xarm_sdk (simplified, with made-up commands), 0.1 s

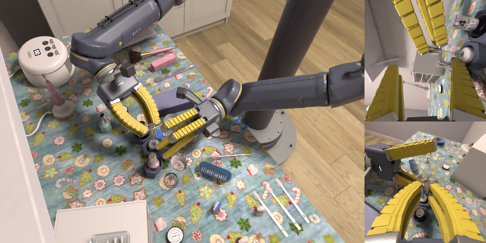R 744 -98 100, 11 86 -51, 99 -11 3, 15. L 761 -43 103, 97 -22 1, -5 -24 -97, 109. Camera 976 173 646, -45 -33 -83, -61 79 2
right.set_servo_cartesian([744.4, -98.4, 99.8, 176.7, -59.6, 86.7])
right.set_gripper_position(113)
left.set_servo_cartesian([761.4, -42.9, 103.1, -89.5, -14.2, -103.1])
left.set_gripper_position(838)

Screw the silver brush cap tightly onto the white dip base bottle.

right.set_servo_cartesian([744.2, -99.2, 98.0, 175.7, -59.6, 87.6])
right.set_gripper_position(72)
left.set_servo_cartesian([758.3, -42.9, 94.5, -89.8, -14.0, -103.1])
left.set_gripper_position(850)
